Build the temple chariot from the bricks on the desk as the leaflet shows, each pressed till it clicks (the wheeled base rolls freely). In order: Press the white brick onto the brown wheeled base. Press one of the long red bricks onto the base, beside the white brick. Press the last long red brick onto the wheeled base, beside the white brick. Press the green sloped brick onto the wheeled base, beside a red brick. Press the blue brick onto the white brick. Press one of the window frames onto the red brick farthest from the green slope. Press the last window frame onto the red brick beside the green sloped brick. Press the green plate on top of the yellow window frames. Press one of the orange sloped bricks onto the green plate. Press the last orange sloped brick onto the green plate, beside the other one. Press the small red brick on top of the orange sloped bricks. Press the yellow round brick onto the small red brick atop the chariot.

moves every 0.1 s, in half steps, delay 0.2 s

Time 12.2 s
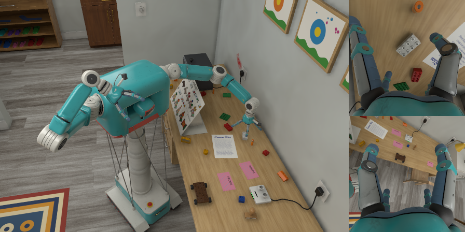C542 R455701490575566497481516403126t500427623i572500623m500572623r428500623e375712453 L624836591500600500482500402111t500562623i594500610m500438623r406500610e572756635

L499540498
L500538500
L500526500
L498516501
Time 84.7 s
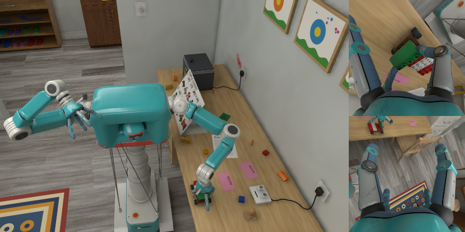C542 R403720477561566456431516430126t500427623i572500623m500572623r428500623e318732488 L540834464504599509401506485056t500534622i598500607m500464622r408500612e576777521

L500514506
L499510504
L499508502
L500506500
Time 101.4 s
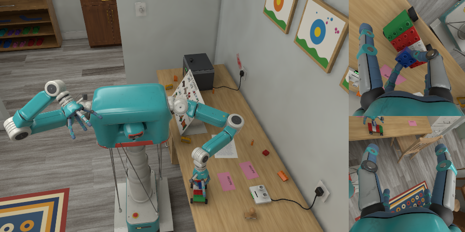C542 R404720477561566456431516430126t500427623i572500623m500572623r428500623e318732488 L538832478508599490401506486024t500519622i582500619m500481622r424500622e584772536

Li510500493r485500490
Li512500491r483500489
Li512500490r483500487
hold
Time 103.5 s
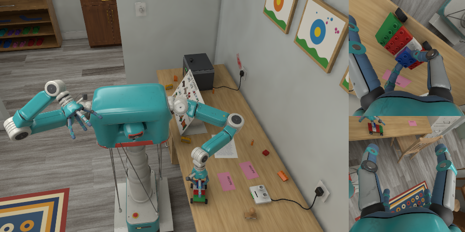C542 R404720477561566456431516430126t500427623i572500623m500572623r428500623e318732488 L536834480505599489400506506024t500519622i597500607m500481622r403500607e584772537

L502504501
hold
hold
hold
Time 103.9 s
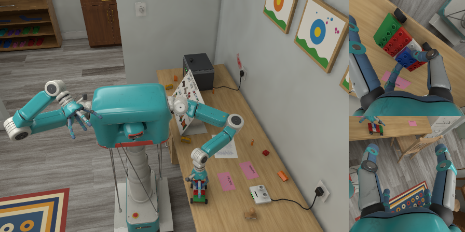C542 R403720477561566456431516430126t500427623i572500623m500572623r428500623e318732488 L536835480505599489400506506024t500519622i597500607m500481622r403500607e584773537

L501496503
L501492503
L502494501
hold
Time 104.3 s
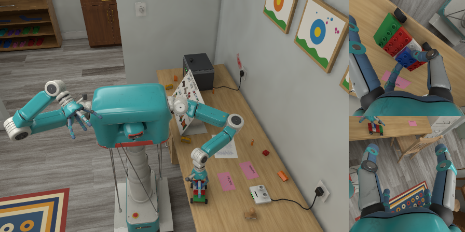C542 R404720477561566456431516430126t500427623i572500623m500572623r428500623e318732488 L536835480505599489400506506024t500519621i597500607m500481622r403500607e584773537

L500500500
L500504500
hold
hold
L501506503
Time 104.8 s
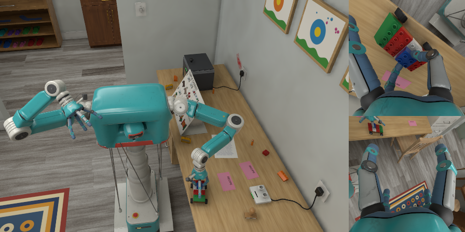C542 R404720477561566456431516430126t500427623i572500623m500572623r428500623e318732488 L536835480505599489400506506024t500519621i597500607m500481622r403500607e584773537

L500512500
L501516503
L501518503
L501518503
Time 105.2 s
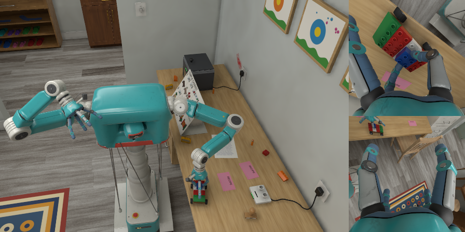C542 R403720477561566456431516430126t500427623i572500623m500572623r428500623e318732488 L536836480505599488400506506024t500518621i597500607m500481622r403500607e584774537

L501522503
hold
hold
L502514505
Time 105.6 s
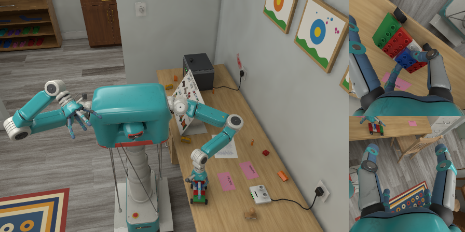C542 R403720477561566456431516430126t500427623i572500623m500572623r428500623e318732488 L536837479506599488400506506024t500518621i597500607m500480621r403500607e584774537

L502508505
L502506505
L503502503
hold
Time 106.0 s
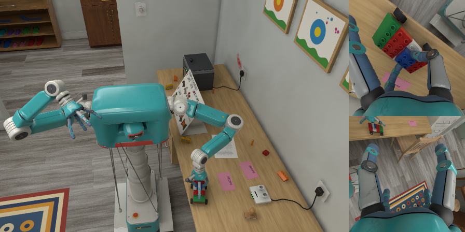C542 R403720477561566456431516430126t500427623i572500623m500572623r428500623e318732488 L536837479505599488400506506024t500518621i597500607m500480621r403500607e584774537

L503500503500500500500
L506494506500498500500
L511488510498494499500
L517490519498490499500
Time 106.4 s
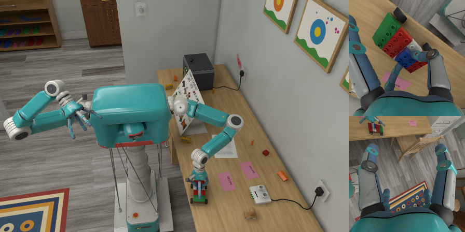C542 R403720477561566456431516430126t500427623i572500623m500572623r428500623e318732488 L536837480505599489400506506024t500518621i597500607m500480621r403500607e584774537

L522494527500488500500
L525496530500486500500
L528496529500486500500
L526496528500488500500
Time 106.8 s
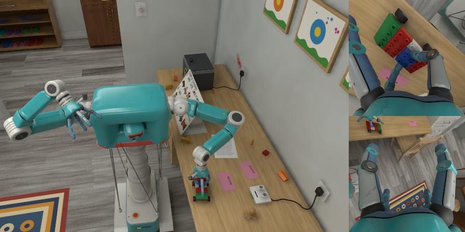C542 R404720477561566456431516430126t500427623i572500623m500572623r428500623e318732488 L539835483506599488400506500024t500518621i597500607m500480622r403500607e586770542

L525496530500488500500
L525498530500488500500
L522500527500488500500
L515506518500492500500
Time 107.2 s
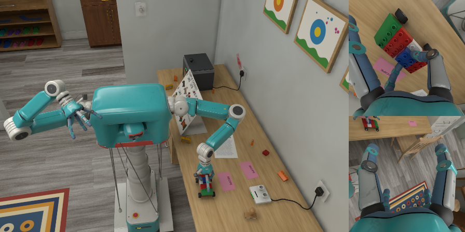C542 R404720477561566456431516430126t500427623i572500623m500572623r428500623e318732488 L546835490507599489401506489024t500518621i597500607m500480622r403500607e588764549

L506510508
L501508503
L501504503
hold
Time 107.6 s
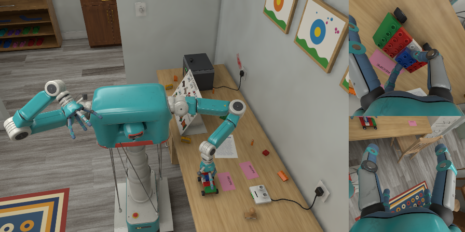C542 R403720477561566456431516430126t500427623i572500623m500572623r428500623e318732488 L549837494508599489402506483024t500518621i597500607m500480622r403500607e588760553

hold
Lt500476485m500535476
L502502501t500491496m500514494
L502500501t500501500i499500500m500500501
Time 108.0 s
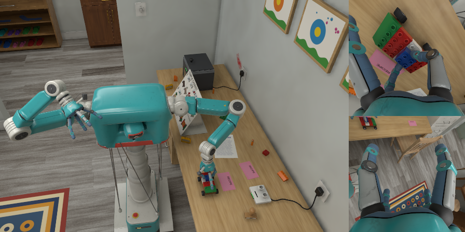C542 R403720477561566456431516430126t500427623i572500623m500572623r428500623e318732488 L549837494508599489402506483024t500518621i597500607m500480622r403500607e588760553

L501500503t500502500i499500500m500498500
L501500503t500502500i501500499m500497500
L501498503t500503500m500497500
L499494502t500514501i502500499m500487501r500500501
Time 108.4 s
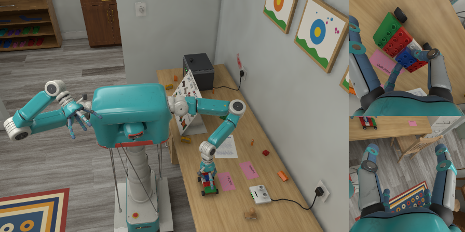C542 R403720477561566456431516430126t500427623i572500623m500572623r428500623e318732488 L549836494508599489402506483028t500521622i595500609m500479622r403500607e588760553

L500486500500498500500t500526501m500479501r501500501
L507456498498494499500t500528501m500473501
L518424496496486499500t500527500m500471500
L539406491492472497500m500478499
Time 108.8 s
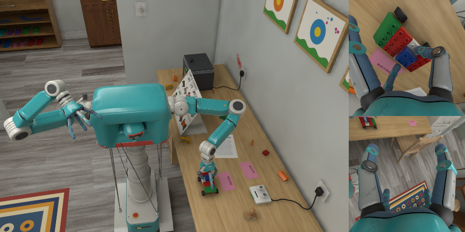C542 R404720477561566456431516430126t500427623i572500623m500572623r428500623e318732488 L549835494508599490402506483054t500535623i596500608m500467623r402500607e588759553

L558402487489458496500
L572404483485448495500t500503500
L579408481482442496500m500498500
L579410479480442497500
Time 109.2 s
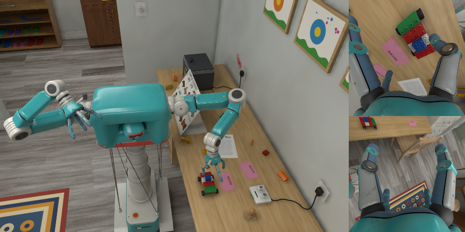C542 R404720477561566456431516430126t500427623i572500623m500572623r428500623e318732488 L558817492513598486408507462109t500561623i596500608m500439623r404500608e587741558

L579410479478442496500
L581412480477442498500
L581412480477444500500
L579412479475446500500
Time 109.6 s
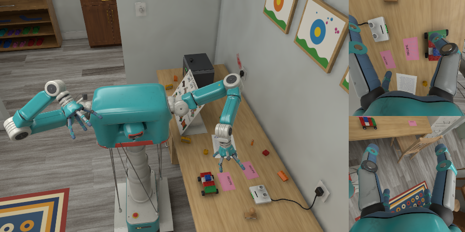C542 R404720477561566456431516430126t500427623i572500623m500572623r428500623e318732488 L573799488522596480429501430112t500563623i596500608m500437623r404500608e580723565

L579410479472446501500
L579412479471446503500e498498506
L581410480470446502500e505508498
L579414481470450502500
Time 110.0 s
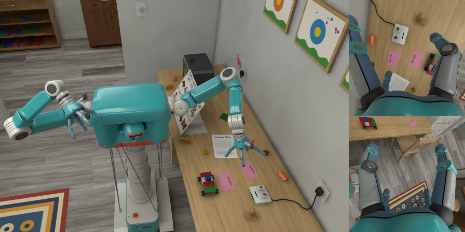C542 R404720477561566456431516430126t500427623i572500623m500572623r428500623e318732488 L594777482533591473470483406112t500563623i596500608m500437623r404500608e576717568

L572418481470454502500
L558434485475462504500
L545450488482472504500
L525472494489486500500
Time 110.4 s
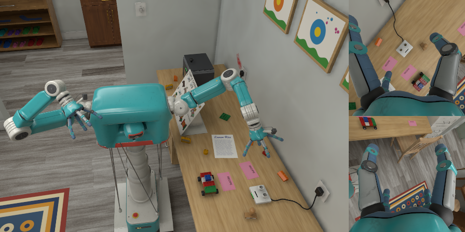C542 R404720477561566456431516430126t500427623i572500623m500572623r428500623e318732488 L609760478541585468504463407112t500563623i596500608m500437623r404500608e578719567

L507490498496496499500
L499496502
hold
hold
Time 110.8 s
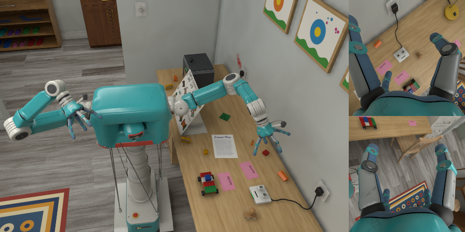C542 R404720477561566456431516430126t500427623i572500623m500572623r428500623e318732488 L618751476545582465520453414112t500563623i596500608m500437623r404500608e581724564

B500500504
B500500510
B500500519
B500501528
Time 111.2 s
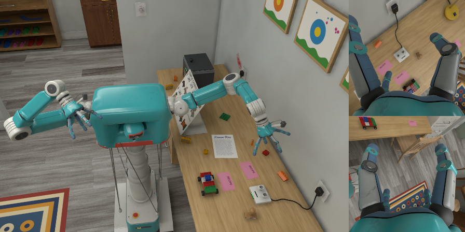C542 R404720477561566456431516430126t500427623i572500623m500572623r428500623e318732488 L618752476545582465520453414112t500563623i596500608m500437623r404500608e581724564

L500496506 B500501535
B500502540
R501498498 B500503547
L502498501 B500504553
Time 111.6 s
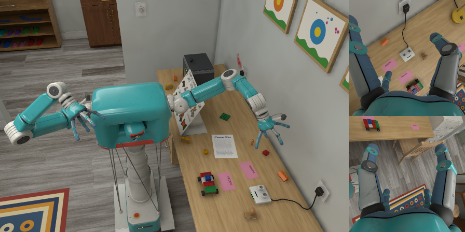C542 R409720475564566460436516425126t500427623i572500623m500572623r428500623e323732479 L622751490548582469526453416112t500563623i596500608m500437623r404500608e579723575

R502498501 B500505558
B500507563
B500508568
B500510572
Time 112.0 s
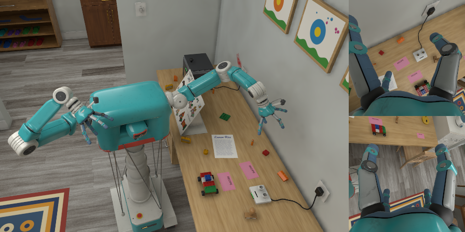C542 R419720471568566469446516417126t500427623i572500623m500572623r428500623e336732462 L629751514551582475537453420112t500563623i596500608m500437623r404500608e573723596

L499498502 B501512575
L500498503 B501514578
R503498500 B502516578
B502518581
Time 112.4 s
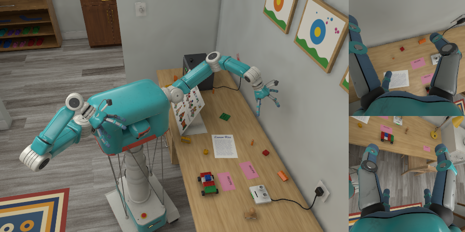C542 R439720468574566486468516407126t500427623i572500623m500572623r428500623e358732441 L633751560556582488555452431112t500563623i596500608m500437623r404500608e561722623

B503520581
B504522580
B504524576
B504525567
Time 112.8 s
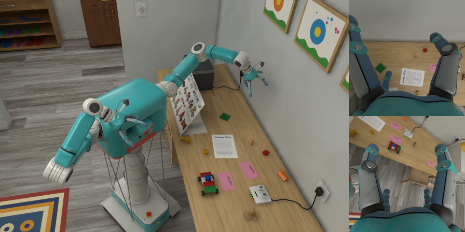C542 R461720470575566505492516402126t500427623i572500623m500572623r428500623e388732424 L625751607557582502570453447112t500563623i596500608m500437623r404500608e539722651

B503527566
L500498500 B503529565
B502531563
B502533558
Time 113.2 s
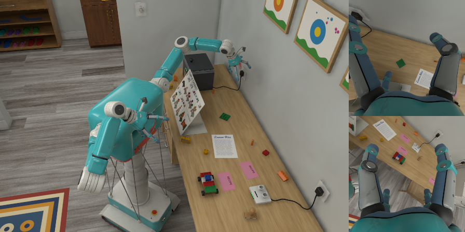C542 R479720475572566521513516402126t500427623i572500623m500572623r428500623e423732414 L610751645555582515580452464112t500563623i596500608m500437623r404500608e514722670

B501535552
R498498500 B501537545
L502498500 B501539538
B500540533
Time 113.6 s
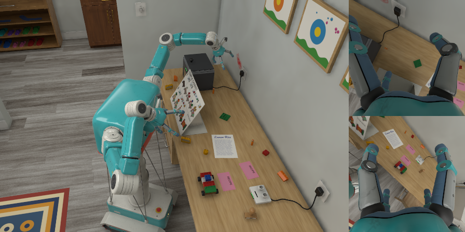C542 R498720485565566538536516408126t500427623i572500623m500572623r428500623e454732412 L585751681550582527586452484112t500563623i596500608m500437623r404500608e489722682

B500541523
L500498496 B499542521
B498543516
B497544510
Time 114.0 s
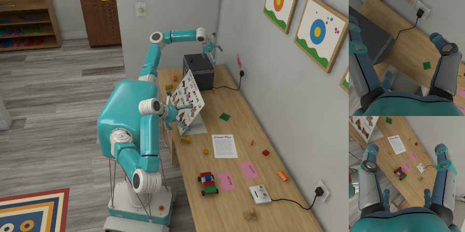C542 R508720493560566546548516414126t500427623i572500623m500572623r428500623e474732414 L568752698546582534588453495112t500563623i596500608m500437623r404500608e473723686

B497545510
B495545510
B489546515
B480544540
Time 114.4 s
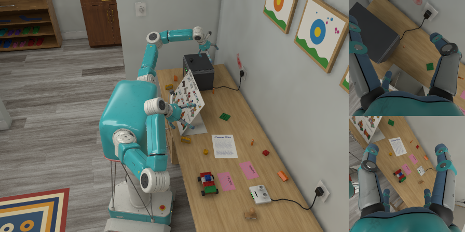C542 R511720495558566548551516416126t500427623i572500623m500572623r428500623e480732415 L563752702545582536588453499112t500563623i596500608m500437623r404500608e468723687

L492494503 B472542569
L489494507 B467543583
R498496502 B466544587
L502500500 B467544589
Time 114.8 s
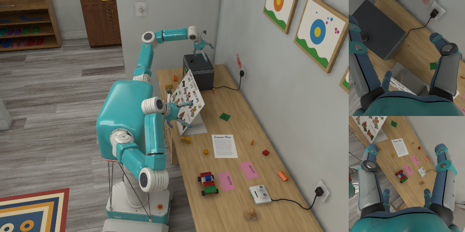C542 R508720496557566549553517417126t500427623i572500623m500572623r428500623e479732417 L556752705544582537588453501112t500563623i596500608m500437623r404500608e456723688

B471545583
B477546569
L505498497 B486548552
hold
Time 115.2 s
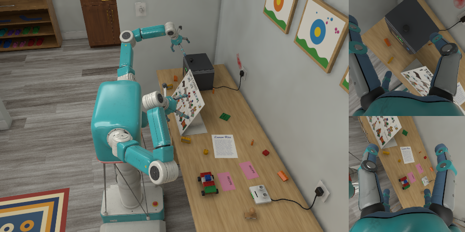C542 R503719509548566558566516427126t500427623i572500623m500572623r428500623e489732425 L515752723537582543587453515112t500563623i596500608m500437623r404500608e422722689

R503500503 L505500504
L505500498
R496498489 L501494492
hold
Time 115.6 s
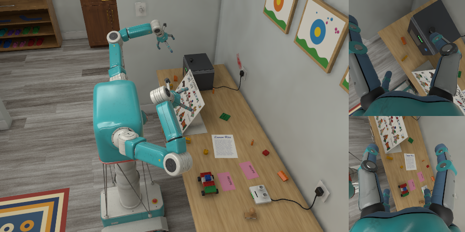C542 R506720521539566564575516436126t500427623i572500623m500572623r428500623e502732434 L490752734531582548584453527112t500563623i596500608m500437623r404500608e405723688

L496500505
hold
hold
hold
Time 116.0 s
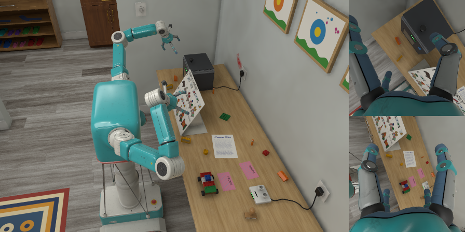C542 R503720517542566562573516433126t500427623i572500623m500572623r428500623e496732431 L496752731533582547585453523112t500563623i596500608m500437623r404500608e409723690

L498504499 B500500500
L496538500494500504500
L500578500485500511500
L504606500481500514500
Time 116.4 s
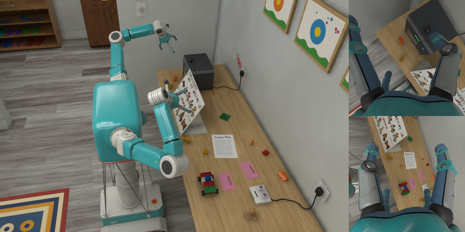C542 R505720518541566563574516435126t500427623i572500623m500572623r428500623e499732433 L492752732532582547584453525112t500563623i596500608m500437623r404500608e406723689

L504616502479500513500
L500616500479500513500
L500618500480500516500
L503620499479502515500
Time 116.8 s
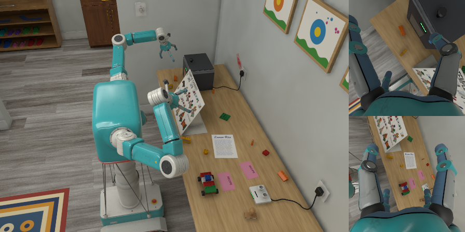C542 R504720518541566563574516435126t500427623i572500623m500572623r428500623e499732433 L493771732525589538588462530112t500563623i596500608m500437623r404500608e410732693

L504618500479502513500
L502616501481500514500
L502616501481500514500
L503614499479500513500
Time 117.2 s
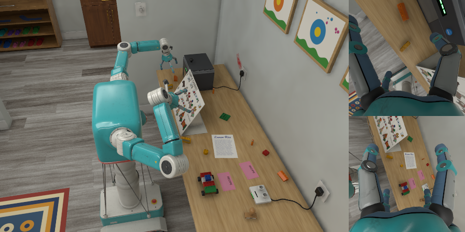C542 R504720518541566563574516435126t500427623i572500623m500572623r428500623e499732433 L493798731515596522591478534112t500563623i596500608m500437623r404500608e417748697

L503608499482500512500
L503588499485500509500
L500562500488500508500
L500532500
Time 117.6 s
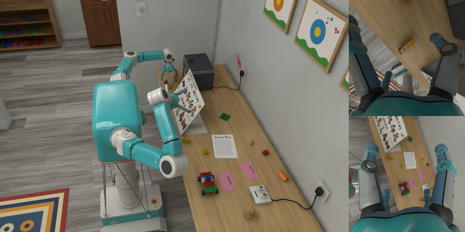C542 R504720518541566563574516435126t500427623i572500623m500572623r428500623e499732433 L493827731504600505593495537112t500563623i596500608m500437623r404500608e426765697

hold
hold
hold
hold
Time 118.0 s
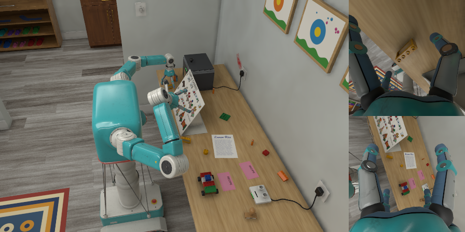C542 R504720518541566563574516435126t500427623i572500623m500572623r428500623e499732433 L493837730500600500593500537112t500563623i596500608m500437623r404500608e431771695

hold
L496516498t500490500m500508500
L494536498t500487500m500512500
L496546498t500489500m500512500
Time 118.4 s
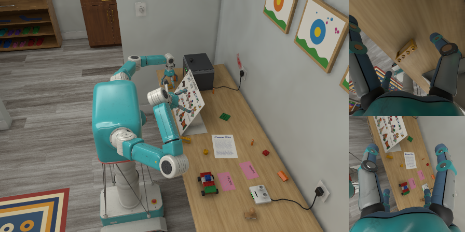C542 R504720518541566563574516435126t500427623i572500623m500572623r428500623e499732433 L493836731500600500593500537112t500563623i596500608m500437623r404500608e431771695

L499544497m500511500
L499532497t500497500m500512500
L498520499t500497500m500512500
Lt500494500m500512500
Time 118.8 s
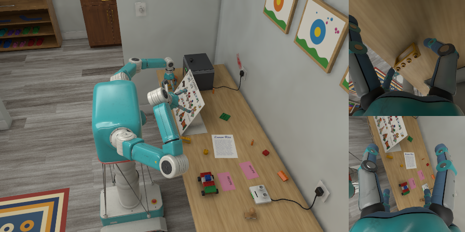C542 R504720518541566563574516435126t500427623i572500623m500572623r428500623e499732433 L493846730500600500593500537086t500550623i596500608m500450623r404500608e432776694

L500500500t500492500m500512500
Lt500491500m500505500
Lt500488500m500505500
Lt500494499m500510497r500500501
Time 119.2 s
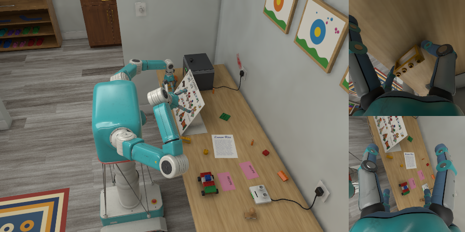C542 R504720518541566563574516435126t500427623i572500623m500572623r428500623e499732433 L493849730500600500593500537066t500544623i596500608m500464623r404500608e433777694

Lt500482494i498500502m500532486r502500502
Lt500469486i496500503m500547470r505500504
Lt500464483i495500504m500547467r505500504
Lt500462482i495500504m500547467r505500504
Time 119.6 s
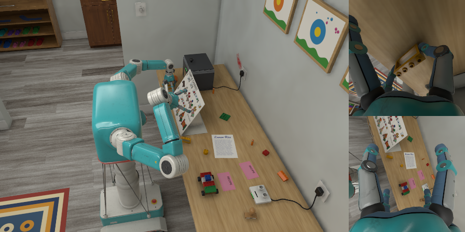C542 R504720518541566563574516435126t500427623i572500623m500572623r428500623e499732433 L493849730500600500593500537058t500539623i596500609m500467623r404500608e433777694

Lt500463482i495500504r505500504
Li495500504r505500504
Li494500504r506500504
L498490499i494500504r506500504
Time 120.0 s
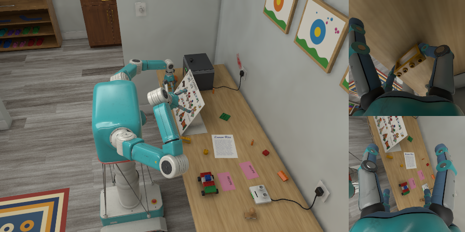C542 R504720518541566563574516435126t500427623i572500623m500572623r428500623e499732433 L493849730500600500593500537056t500538623i590500613m500468622r410500613e433777694

L498454499i494500503r506500503
L499414497i494500503r506500503
L502390490i494500503r506500503
L506382481499498497500
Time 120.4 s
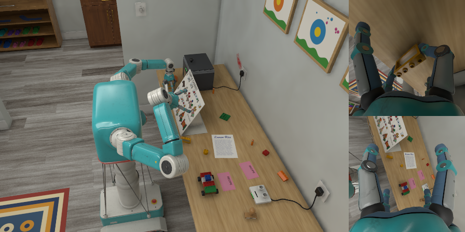C542 R504720518541566563574516435126t500427623i572500623m500572623r428500623e499732433 L493845730500600500593500537056t500538623i583500618m500468622r417500618e431775695

L510382465498496495500i496500502r504500502
L515388450498494495500
L523404431497492492500
L529420417496490490500
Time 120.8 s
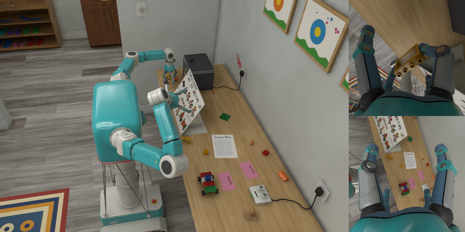C542 R504720518541566563574516435126t500427623i572500623m500572623r428500623e499732433 L495820726502600500592498538056t500538623i578500621m500468622r422500621e427762697

L533438403497488488500
L536450396495486485500
L537456392495486487500
L537456392495486487500
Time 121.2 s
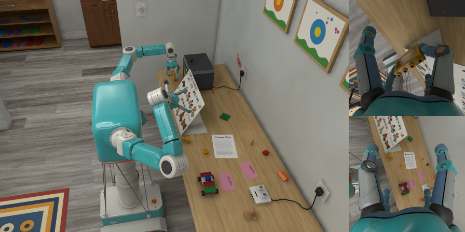C542 R504720518541566563574516435126t500427623i572500623m500572623r428500623e499732433 L501802708510599499589492545056t500538623i576500621m500468622r424500621e424754698

L536458394495486487500
L536458394493486486500
L537458392493488486500
L539458393493488486500
